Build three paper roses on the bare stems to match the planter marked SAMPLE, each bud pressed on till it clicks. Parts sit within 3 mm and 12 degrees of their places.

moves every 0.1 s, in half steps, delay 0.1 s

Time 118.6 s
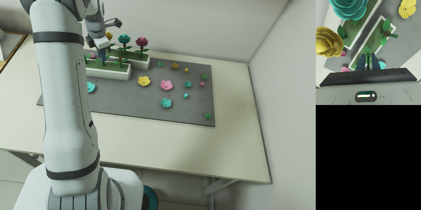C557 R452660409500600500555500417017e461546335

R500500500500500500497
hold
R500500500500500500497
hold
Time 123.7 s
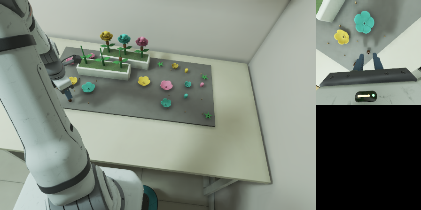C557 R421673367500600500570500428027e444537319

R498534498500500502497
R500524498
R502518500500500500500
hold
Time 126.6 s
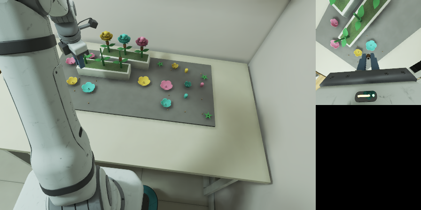C557 R437647389500600500570500428013e455533316

R557446580
R555456575
R550470568
R533494548
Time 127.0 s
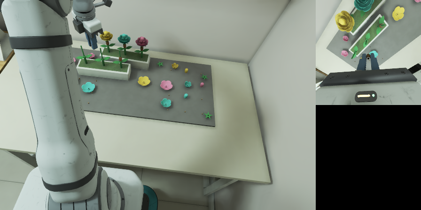C557 R448637405500600500570500428013e460536322

R518516525500500500500
R505518507
hold
hold
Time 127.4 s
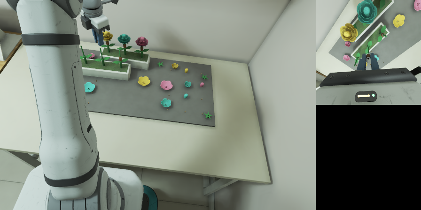C557 R452639410500600499570500429013e462539327

hold
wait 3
R500502500
R500506500
R500510500
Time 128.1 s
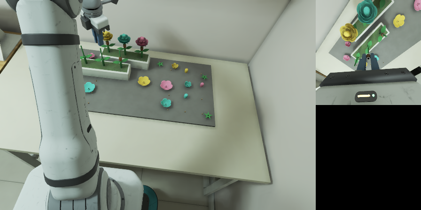C557 R452639410500600500570500429013e462539327

R500512500
R498512500
R498512500
R500512498
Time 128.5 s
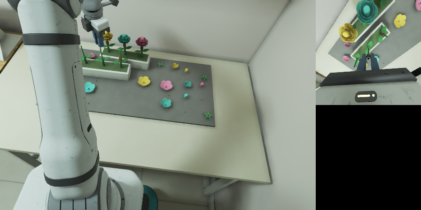C557 R452641410500600500570500429013e462540328

R500512498
R500512500
R500512500
R500512500
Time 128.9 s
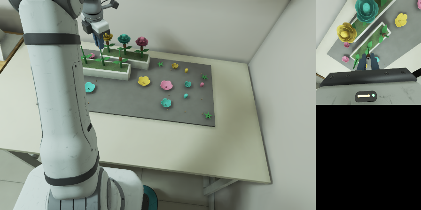C557 R452644410500600500570500429013e461540328

R500510500
hold
hold
hold
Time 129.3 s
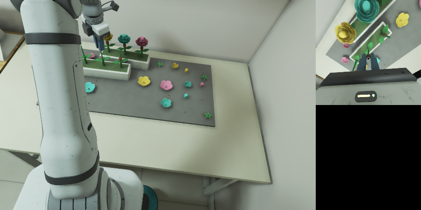C557 R452646410500600500570500429013e461541329

R500518500
R500536500
R500548500
R500544500
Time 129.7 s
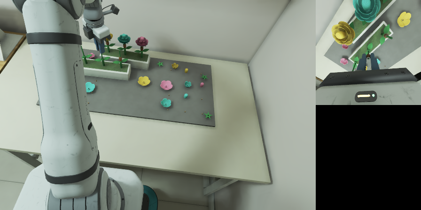C557 R452650410500600500570500429013e461542330

R500534500
R500526500
R500514500
R500506500500500500510
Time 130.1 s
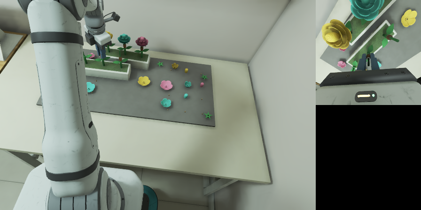C557 R452657410500600500570500429013e461545333

hold
hold
R500500500
hold
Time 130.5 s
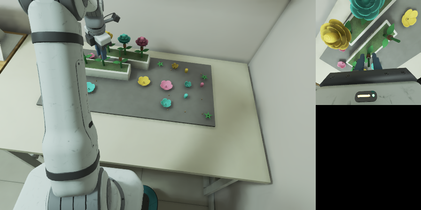C557 R452657410500600500570500429023e461545334

hold
R500480498
R500458498
R500442500
R496442497500500500504
R476446482
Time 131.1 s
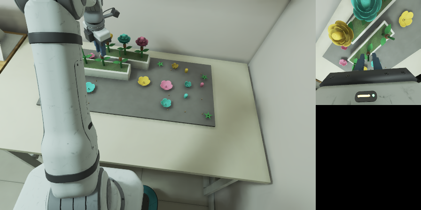C557 R452651410500600500570500429023e461543331

R453456460
R432478443
R421504435
R417522433
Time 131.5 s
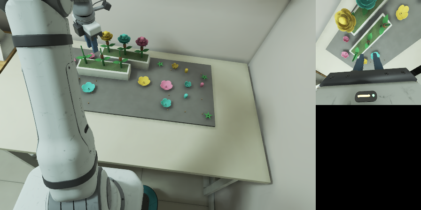C557 R444642403500600500570500429027e458537324

R416528430
R418532431
R417538433
R419544435
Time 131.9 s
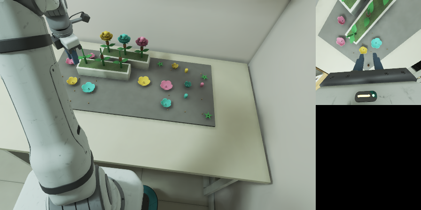C557 R427647389500600500570500429027e451534318

R421548435
R425552438
R430558443
R443564453
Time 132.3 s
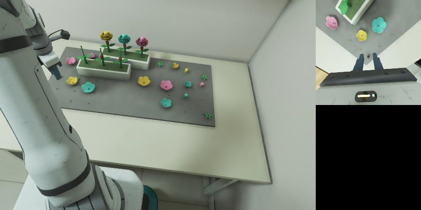C557 R411657376500600500570500429027e443535315

R457566463
R477556480
R491540493
R498520498
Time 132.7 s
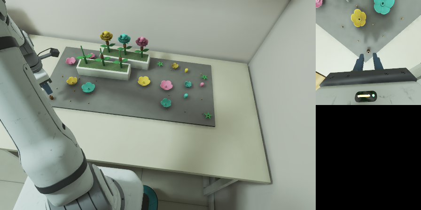C557 R402669369500600500570500429027e435540318

hold
R500500500
hold
hold
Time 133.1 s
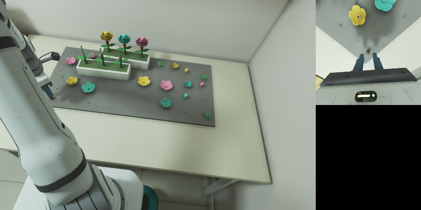C557 R402672369500600500570500429027e434541319

hold
hold
R500514500
R498528500
R498538500
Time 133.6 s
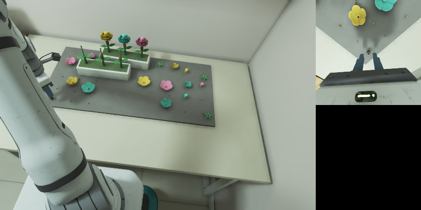C557 R402674369500600500570500428027e434542320

R500534500500500500497
R500526498
R500518500
R500508500
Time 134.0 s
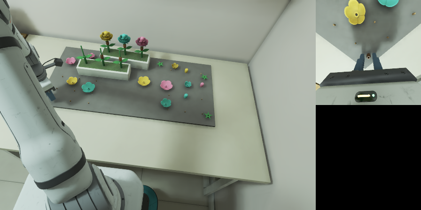C557 R402680369500600500570500428024e431545323

hold
hold
R500500500500500500497
hold
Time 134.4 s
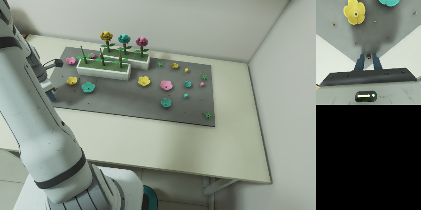C557 R402681369500600500570500428021e431546324

R500500500500500500497
hold
R500500500500500500497
hold
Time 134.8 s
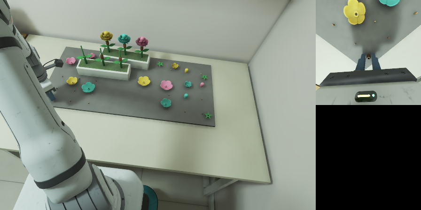C557 R402681369500600500570500428015e431546324

R500500500500500500497
hold
R500500500500500500497
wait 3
R500478500
R503454505
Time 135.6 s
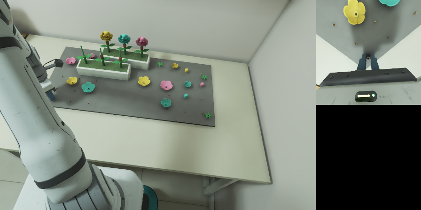C557 R402681369500600499570500428013e431546324

R513428518
R525416534
R536412552
R543414561
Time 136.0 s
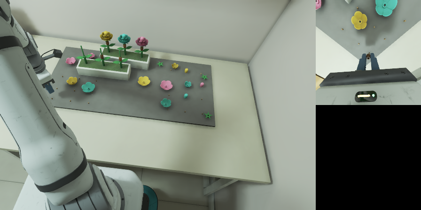C557 R404669372500600500570500429013e436540319

R548422568
R552426571
R553430575
R555434575
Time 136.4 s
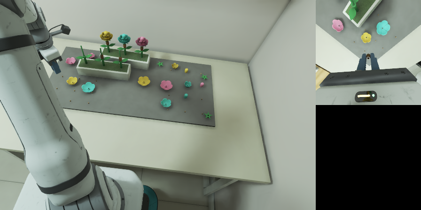C557 R413653385500600499570500428013e444537319

R555440577
R557444580
R555454577
R548470568
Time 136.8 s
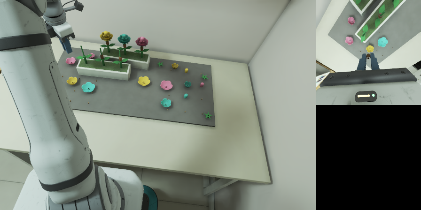C557 R424640401499600499570500429013e450538323

R533496546
R516514525
R505516509
hold
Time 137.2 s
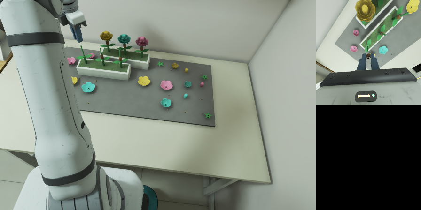C557 R432638411500600499570500428013e453542328

hold
hold
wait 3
R500502500502500500500
R500506500
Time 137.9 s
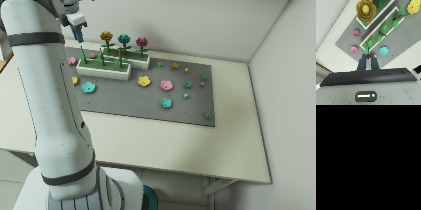C557 R432639411500600500570500429013e453542329

R500510498504500499500
R500512498504500499500
R500512498504500499500
R500512500
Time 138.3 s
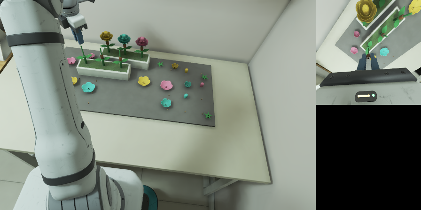C557 R432640411500600502570501429013e453542328

R500512500502500500500
R500512500
R500512500
R500512500
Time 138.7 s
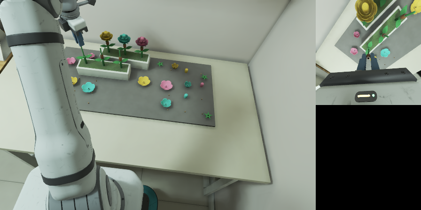C557 R432643411500600503570502429013e452542329

R500512500
R500510500
hold
hold
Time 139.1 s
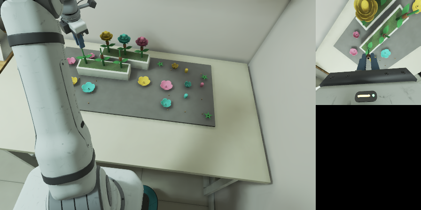C557 R432645411500600503570502429013e452543330

hold
hold
R500518500
R500536500
R500548500
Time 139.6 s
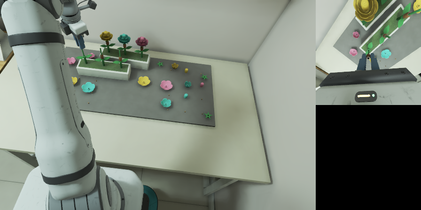C557 R432648411500600503570502429013e452543330

R500544500
R500536498
R500526500
R500514500
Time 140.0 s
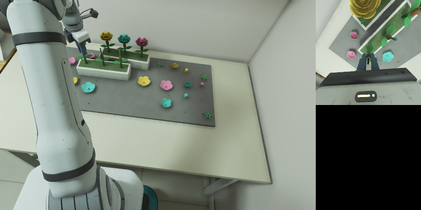C557 R432656411500600503570502429012e451546333

R500506500500500500510
hold
hold
hold
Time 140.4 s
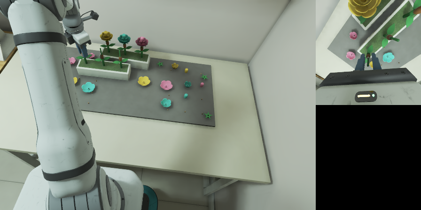C557 R432657411500600503570502429022e451547334

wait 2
R500478500
R500456500
R500438500
R504436499500498500527
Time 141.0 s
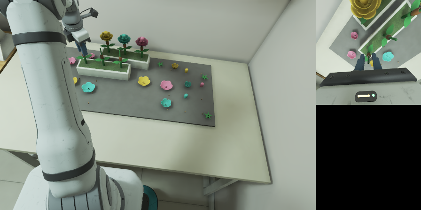C557 R432653411500600503570502429022e452546332

R530430505500486498500
R557428511500472498500
R582438517502464498500
R594456519502460498500
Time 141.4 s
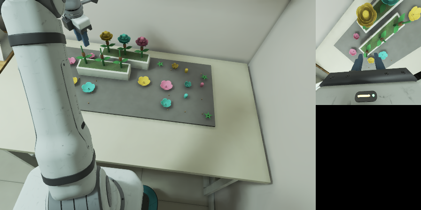C557 R437639412501600504576502435038e455541328

R598470519503460496500
R596476519503460496500
R592482518502460498500
R590486518502460498500
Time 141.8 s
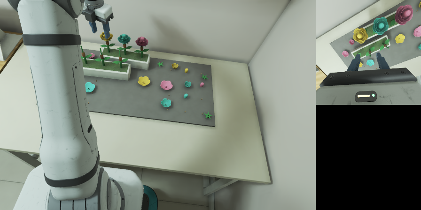C557 R456632416501600506591502459049e463539326

R588490518502460498500
R586494517502460498500
R584498517502460498500
R586502517504460499500
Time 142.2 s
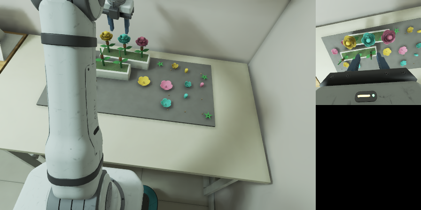C557 R474630420499600507599502486049e471540328

R586504517504460499500
R587508515504460499500
R584516517502460498500
R584524517502460498500
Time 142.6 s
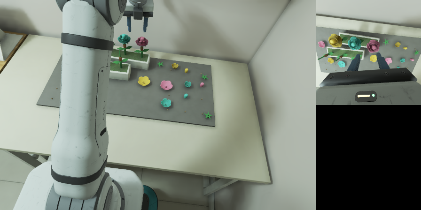C557 R491631423497600509599502514049e479542330

R584534517504460501500
R582544517504460501500
R575564514504460501500
R563580514504460501500
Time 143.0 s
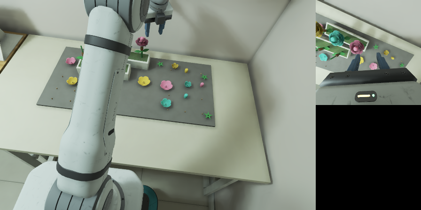C557 R508637427494599510591501541049e488549335

R541598508504462501500
R523606506504468501500
R508606501502480498500
R504594501
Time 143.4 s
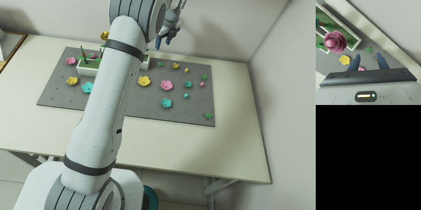C557 R517656429490599510578501563049e495559342

R500572500
R498548498500502500500
R498522498
hold
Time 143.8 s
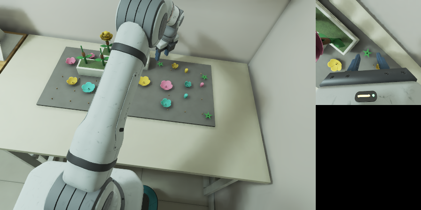C557 R518671429491599510576500566049e497566346

R500500500
hold
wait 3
R500514498
R500530498
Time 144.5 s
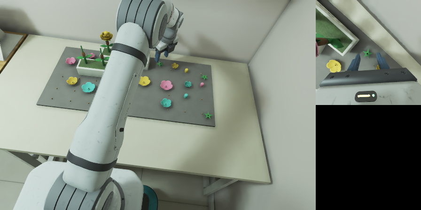C557 R518672429491599511576500565049e497566347

R501542496
R502538498500500500497
R500528498
R500518500
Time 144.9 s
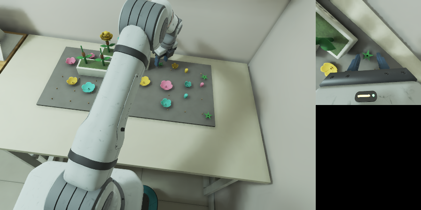C557 R518680428491599510576500565048e498570348

R500510500
hold
hold
R500498500500500500497
